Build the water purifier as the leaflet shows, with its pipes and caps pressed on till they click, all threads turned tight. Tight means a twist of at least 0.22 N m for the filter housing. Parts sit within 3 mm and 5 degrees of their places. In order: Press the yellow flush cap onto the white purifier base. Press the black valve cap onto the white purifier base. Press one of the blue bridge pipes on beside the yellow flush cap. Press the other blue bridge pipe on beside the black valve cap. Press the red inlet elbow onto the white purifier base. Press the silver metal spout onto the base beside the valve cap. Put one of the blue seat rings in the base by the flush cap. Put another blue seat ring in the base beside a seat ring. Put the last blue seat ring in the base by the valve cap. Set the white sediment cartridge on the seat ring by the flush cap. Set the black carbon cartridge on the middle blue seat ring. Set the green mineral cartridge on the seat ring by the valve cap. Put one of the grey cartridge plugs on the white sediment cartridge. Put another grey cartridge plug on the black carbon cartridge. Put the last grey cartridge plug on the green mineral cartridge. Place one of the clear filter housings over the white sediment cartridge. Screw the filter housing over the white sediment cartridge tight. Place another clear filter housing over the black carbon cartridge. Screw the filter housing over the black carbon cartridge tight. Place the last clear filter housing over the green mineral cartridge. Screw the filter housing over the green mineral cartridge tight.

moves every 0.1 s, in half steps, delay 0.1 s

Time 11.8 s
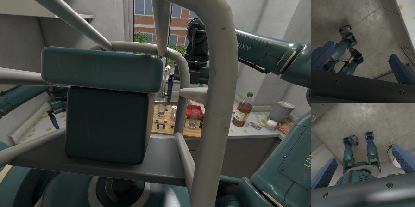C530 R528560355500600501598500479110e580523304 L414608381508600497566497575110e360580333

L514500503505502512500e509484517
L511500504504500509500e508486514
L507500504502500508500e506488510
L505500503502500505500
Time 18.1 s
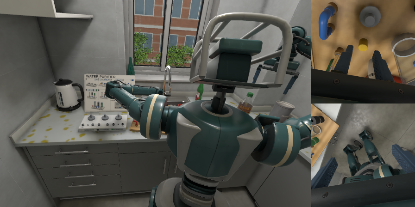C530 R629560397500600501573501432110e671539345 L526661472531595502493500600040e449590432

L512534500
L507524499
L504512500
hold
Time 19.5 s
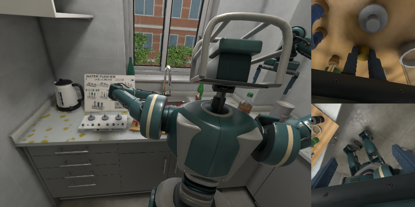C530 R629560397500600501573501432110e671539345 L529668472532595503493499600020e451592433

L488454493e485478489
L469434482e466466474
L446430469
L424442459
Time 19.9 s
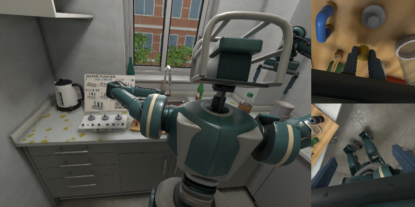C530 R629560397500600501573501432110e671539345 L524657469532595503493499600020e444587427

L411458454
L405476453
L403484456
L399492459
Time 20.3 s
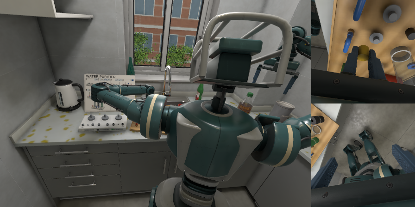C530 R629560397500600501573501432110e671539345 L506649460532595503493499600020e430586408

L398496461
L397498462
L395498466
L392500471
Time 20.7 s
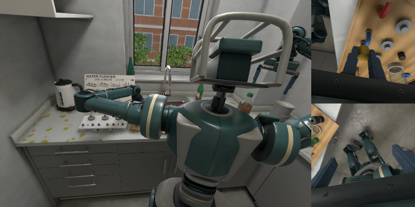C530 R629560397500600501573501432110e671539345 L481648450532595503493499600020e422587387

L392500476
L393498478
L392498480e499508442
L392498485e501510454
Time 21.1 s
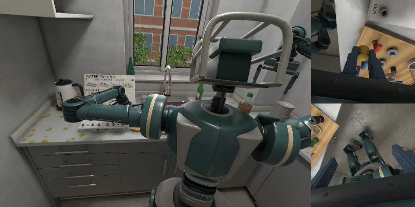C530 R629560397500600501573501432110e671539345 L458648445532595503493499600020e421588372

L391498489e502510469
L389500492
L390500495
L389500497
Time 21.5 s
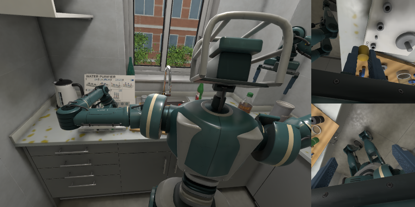C530 R629560397500600501573501432110e671539345 L435647442532595503493499600020e421589367

L391500502
L390504507
L391510510e501504539
L395522512
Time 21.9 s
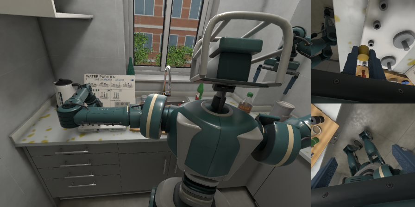C530 R629560397500600501573501432110e671539345 L414648443532595504493499600020e421588372

L401532513
L430540511
L458542509
L481528505
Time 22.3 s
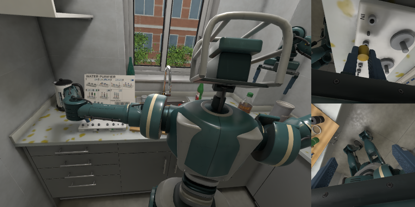C530 R629560397500600501573501432110e671539345 L397655444532595504493499600020e422588384

hold
L500502500
hold
hold
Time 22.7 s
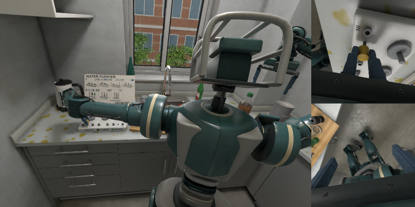C530 R629560397500600501573501432110e671539345 L395657444531595504493498600020e422588385

hold
L501510503
L500518504
L498520503
L500516500
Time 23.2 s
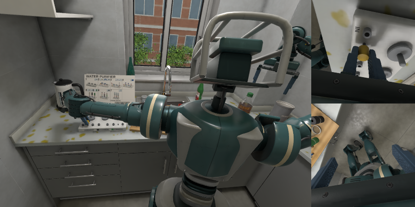C530 R629560397500600501573501432110e671539345 L395660445531595504493498600020e422588386

L500510500
hold
hold
hold
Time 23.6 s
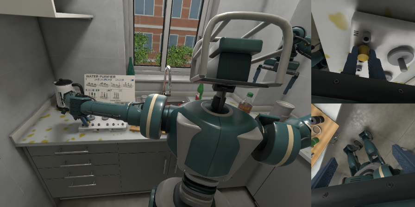C530 R629560397500600501573501432110e671539345 L395661445531595504493498600020e422588387

L500504500
L500508500
L502514501
L502516501
L504522500
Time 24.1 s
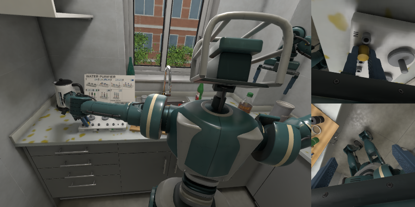C530 R629560397500600501574501432110e671539345 L395662445531595504493498600020e422588388

L503526502
hold
hold
L502518501
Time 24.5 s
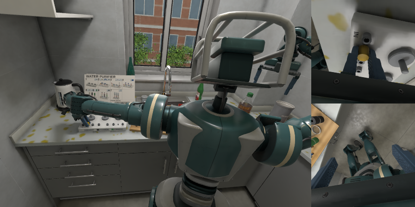C530 R629560397499600501574501432110e671539345 L395662445531595504493498600020e423588388

L500508500
L499500502
L499494502
L499492502
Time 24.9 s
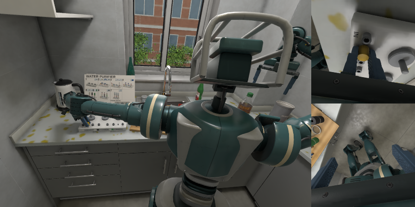C530 R629560397500600501573501432110e671539345 L395662445531595503493499600020e422588387

hold
hold
L499492502500500500514
hold
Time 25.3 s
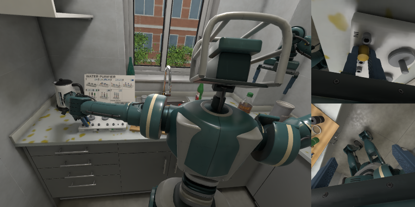C530 R629560397500600501573501432110e671539345 L395662445531595504493498600024e422588387

hold
hold
hold
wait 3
L492478498500500500505
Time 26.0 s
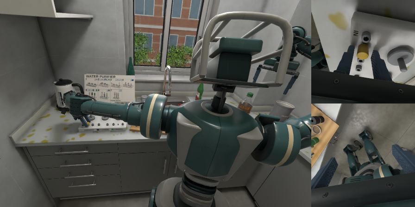C530 R629560397500600501573501432110e671539345 L395661445531595503493499600034e422588387

L491456500502502501500
L517450510507512504500
L551454520515522506500
L569468525519526506500e496506447
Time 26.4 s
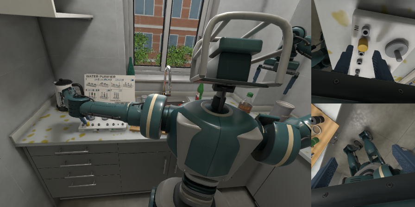C530 R629560397500600501573501432110e671539345 L399652447529595506502493600039e421588381

L576484525521528507500e496510459
L577496526518532508500e500512468
L575500526518532508500e499504481
L577500527520530509500e499500486
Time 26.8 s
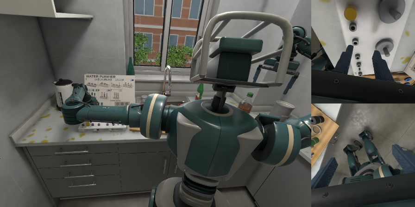C530 R629560397500600501573501432110e671538345 L415650453525596514524480595039e421590374

L579502526520530509500e500500488
L577502526519530511500e500504496
L579502526519532511500
L578502528519532511500
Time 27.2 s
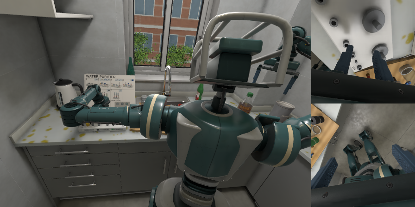C530 R629560397500600501574501432110e671539345 L431650459521595522547470583039e421590373

L579502526516532512500
L577502526517530514500
L579502526517530514500
L579502526517530514500
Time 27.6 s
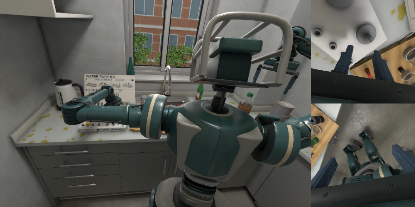C530 R629560397500600501573501432110e671539345 L448651465517594529567467567039e421589377

L579502526516532516500
L578502528516532516500
L578502528515530518500
L579502526515530518500
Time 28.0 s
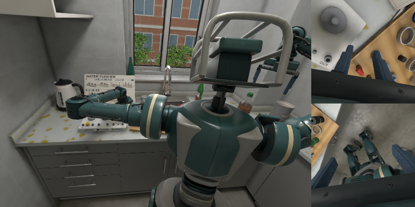C530 R629560397500600501573501432110e671539345 L465651471512592537584471545039e422587387

L577502526515530518500
L577502527515530518500
L575502526514528520500
L575504526514528520500e528496573
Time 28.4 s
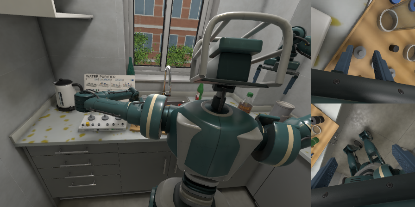C530 R629560397500600501573501432110e671539345 L479652476509590543594478526039e426587400

L576508525513528521500e534494574
L575512526513528521500e539494577
L571520524511526520500
L555528520509520517500
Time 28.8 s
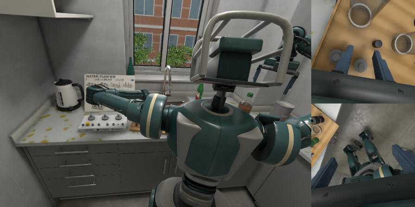C530 R629560397500600501573501432110e671539345 L495654482505587550600492504039e435586416

L537534512507514511500
L518522505
L506508501
hold
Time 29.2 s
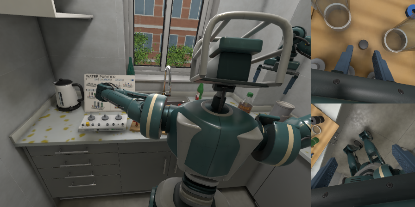C530 R629560397500600501573501432110e671539345 L502659484503585553600499496039e439588421

L500500500
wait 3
L497498501
hold
hold
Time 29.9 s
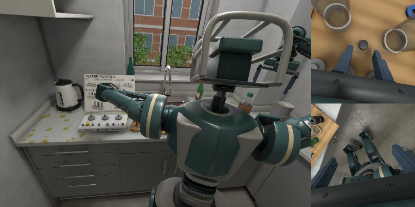C530 R629560397500600501573501432110e671539345 L501659484503585553600499496039e438588421

hold
L501514510
L503526520
L503532523499498502500
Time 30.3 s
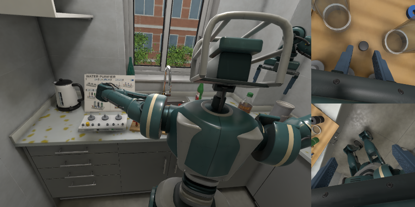C530 R629560397500600501573501432110e671539345 L502662486503585553600499496039e440588423

L501530519
L501524514
L499518511
hold
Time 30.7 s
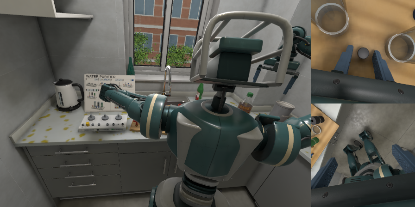C530 R629560397500600501573501432110e671539345 L502667490502585553600500497039e443590425

L499502502
hold
L500500500500500500461
hold
hold
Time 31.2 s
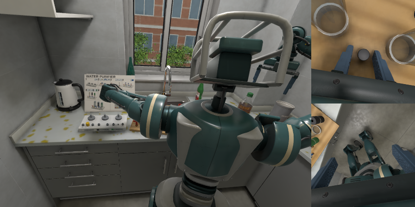C530 R629560397500600501573501432110e671539345 L502667490502585553600500497026e443590425

hold
hold
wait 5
L503500499
hold
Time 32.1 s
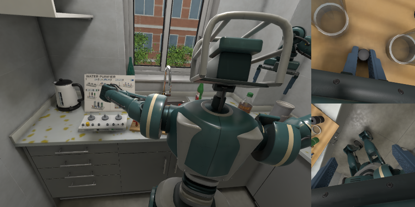C530 R629560397500600501573501432110e671539345 L502667490502585553600500497021e443590426

hold
hold
L491476495500504500500
L480454486500508500500
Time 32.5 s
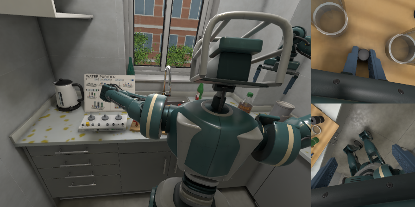C530 R629560397500600501573501432110e671539345 L501666490502585553600500496021e442590425

L454442472497518501500
L432448457495528502500
L419462447495534502500
L416474445495534502500
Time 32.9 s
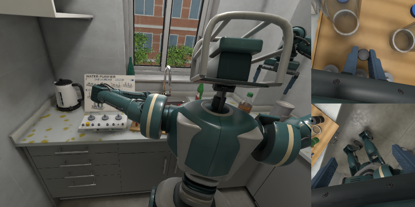C530 R629560397500600501573501432110e671539345 L489655481511586549598500478021e429587407

L414482445496536502500
L416486445497536501500
L416488445500536500500e477512386
L416490445500536500500e487520396
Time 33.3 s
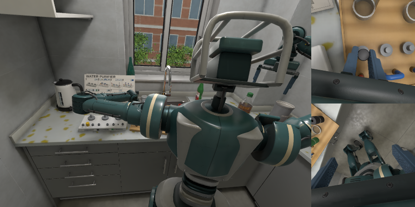C530 R629560397500600501573501432110e671539345 L473652471521587544590500457021e422588382

L414492445500536500500
L416498445501536498500
L416508445504536498500
L419518447504536498500
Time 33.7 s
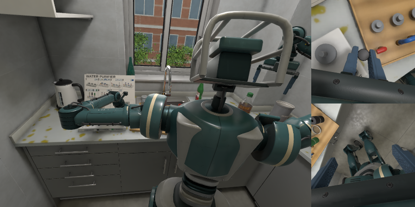C530 R629560397500600501573501432110e671539345 L453651457534586538574500433021e421592364

L439532461503528499500
L463542477503516499500e503514490
L483532490e502512497
L495512497502502501500
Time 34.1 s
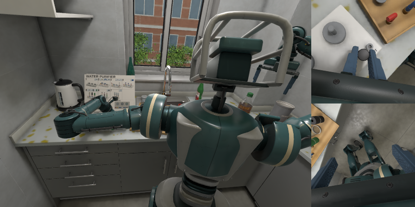C530 R629560397500600501573501432110e671539345 L444658451540585535565500424021e422594360

hold
hold
L502504504501500498500
L504508505503500495500
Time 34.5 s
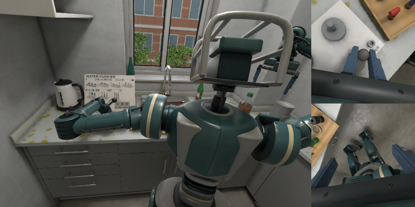C530 R629560397500600501573501432110e671539345 L444658451540584535565501424021e422594360

L504514505
L501518503
L502512501
hold
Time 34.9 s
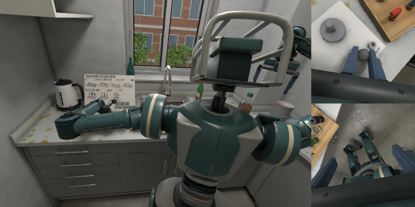C530 R629560397500600501573501432110e671539345 L444661452542583536565501424021e422595360

hold
L502500501
hold
L502504501
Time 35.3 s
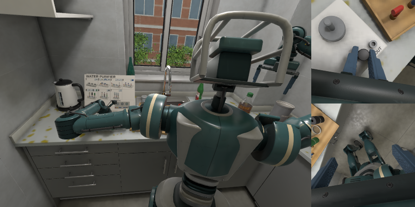C530 R629560397500600501573501432110e671539345 L444661452542584536565501424021e422595360

L502508501
L503512502
L505516503
L507522504
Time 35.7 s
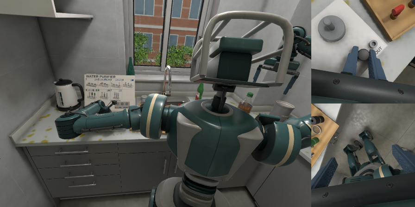C530 R629560397500600501574501432110e671538345 L444662452541583536565501424021e422595361

L508526507
hold
hold
L505518503
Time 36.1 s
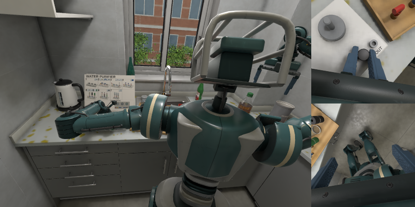C530 R629560396500600501574501432110e671539345 L444662452542583536565501424021e422594361

L503510502
L502502501
L502494501
L502494501501502498500
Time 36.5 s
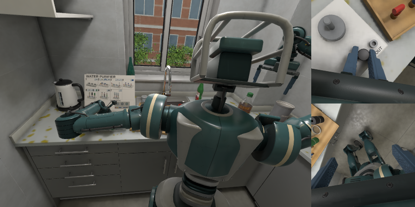C530 R629560397500600501573501432110e671539345 L444662452542584536565500424021e422594361

hold
hold
hold
L502494501501500498514
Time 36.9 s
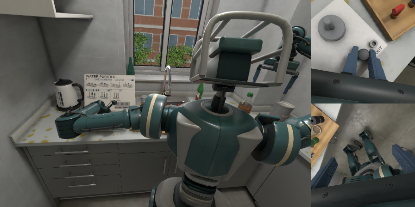C530 R629560397500600501573501432110e671538345 L444662452542583536565500424021e422594361

hold
hold
hold
hold
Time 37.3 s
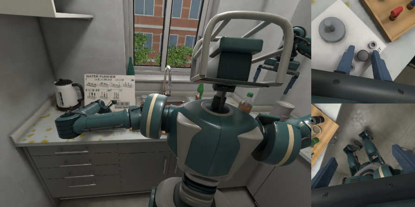C530 R629560397500600501573501432110e671538345 L444661452542583536565500424035e422594360

hold
hold
L489480491
L484460484499502502495
L502442488500506509500e503496483
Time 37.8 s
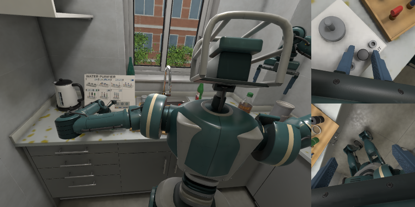C530 R629560397500600501573501432110e671539345 L443657450542583536564500423035e423594358

L530438496499512518500e499488497
L551450504499518527500e496484516
L561470507498522529500
L563488506495522529500
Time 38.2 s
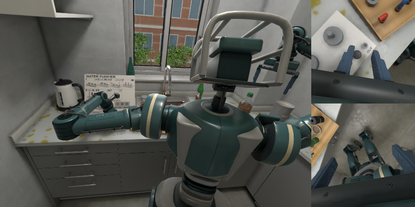C530 R629560397500600501574501432110e671538345 L450647450533589531556508418030e422591360

L565494507495524529500
L565498507495524529500
L563500506493524528500
L563502506491524527500
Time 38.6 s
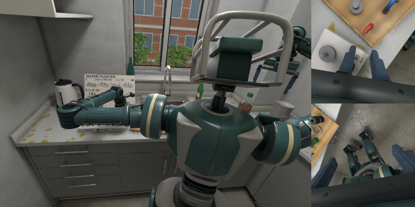C530 R629560397500600501573501432110e671538345 L464646452518596523539515409030e421588375

L563502506491524527500
L563502506491524527500
L562500505491524525500
L562502505489524524500
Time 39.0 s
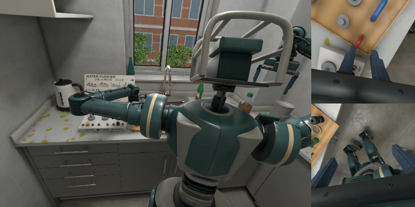C530 R629560397500600501573501432110e671538345 L479646453500599513516513402030e425586395

L562506505486524524500
L561512507486524524500
L557518505487522523500
L545526502488518516500e551500572
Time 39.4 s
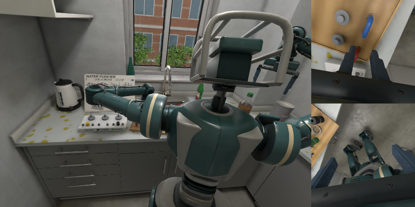C530 R629560397500600501573501432110e671538345 L492649455484599505497504400030e435586417

L531532502491512511500e539502549
R500500500 L517522503e522500526
L504508500499502502500
hold
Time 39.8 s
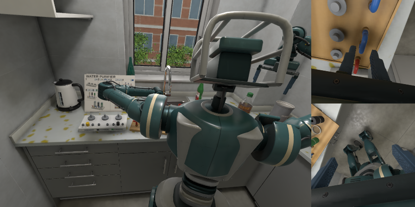C530 R629560397500600501573501432110e671539345 L496653455479598502492500400030e441586424

hold
L497524501
L492546502499502497500
L490548501
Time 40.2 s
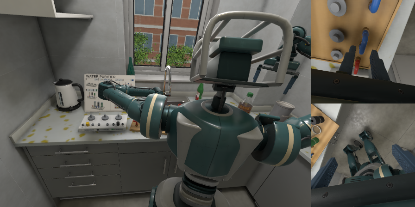C530 R629560397500600501573501432110e671539345 L495658455480598502491500400030e441588424

L493534501500500500500
L497518501
L500506500
hold
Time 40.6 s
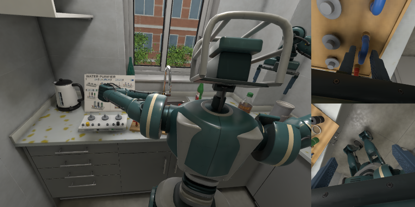C530 R629560397500600501573501432110e671539345 L494663455480598502491500400030e441589423

L500500500500500500471
L500500500
hold
hold
